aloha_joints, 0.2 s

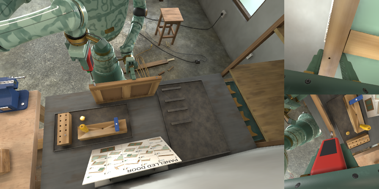R joints 84 56 -73 127 -131 126 -25, 345 -229 453, 0 0 -100, 77 -64 0, 42. L joints 6 11 -57 87 79 36 7, 422 -36 232, 91 -42 -2, -2 1 -100, 39. Torso joints 558. Base. Camera 743 -330 961, -27 34 -90, 62 78 11
[0.106, 0.196, -0.993, 1.523, 1.373, 0.628, 0.117, 0.36, 1.460, 0.978, -1.272, 2.211, -2.291, 2.204, -0.429, 0.38, 0.558, 0.000, 0.000, 0.000]

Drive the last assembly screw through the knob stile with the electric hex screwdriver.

[0.108, 0.196, -0.997, 1.519, 1.355, 0.635, 0.125, 0.27, 1.452, 0.981, -1.273, 2.215, -2.294, 2.197, -0.426, 0.30, 0.558, 0.000, 0.000, 0.000]
